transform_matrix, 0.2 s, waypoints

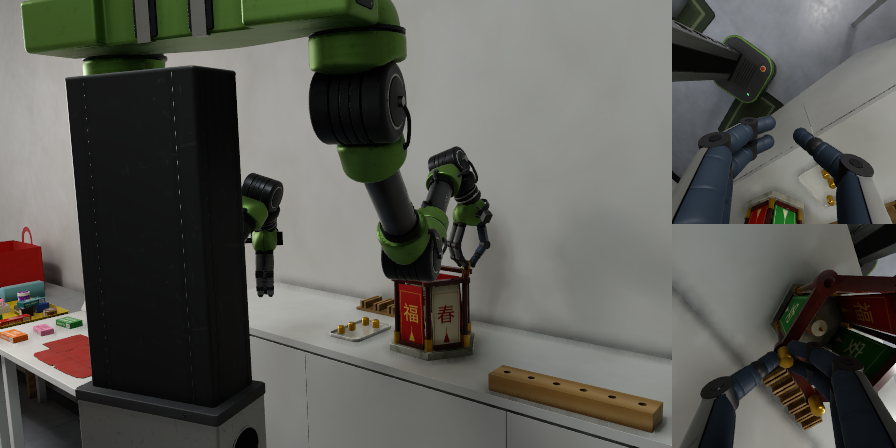R 686 -235 199, -7 6 -100, -72 69 10, 9, tips 0 -13 145, 12 12 146, -12 13 147. L 436 179 160, -9 -3 -100, 87 49 -9, 19, tips 0 19 145, 12 -18 147, -12 -18 146. Base. Camera -794 -595 509, 89 43 -14, 43 -90 -3
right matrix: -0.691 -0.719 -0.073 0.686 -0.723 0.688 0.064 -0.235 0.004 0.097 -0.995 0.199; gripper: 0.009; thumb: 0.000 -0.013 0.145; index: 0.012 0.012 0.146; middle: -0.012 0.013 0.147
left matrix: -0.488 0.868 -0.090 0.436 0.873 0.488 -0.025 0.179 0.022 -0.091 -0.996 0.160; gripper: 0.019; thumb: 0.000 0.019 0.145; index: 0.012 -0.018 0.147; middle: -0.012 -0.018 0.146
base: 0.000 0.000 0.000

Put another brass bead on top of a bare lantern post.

right matrix: -0.691 -0.719 -0.074 0.686 -0.723 0.688 0.065 -0.235 0.004 0.098 -0.995 0.198; gripper: 0.012; thumb: 0.000 -0.016 0.145; index: 0.012 0.014 0.146; middle: -0.012 0.015 0.147
left matrix: -0.488 0.868 -0.090 0.437 0.873 0.488 -0.024 0.179 0.023 -0.091 -0.996 0.160; index: 0.012 -0.018 0.146
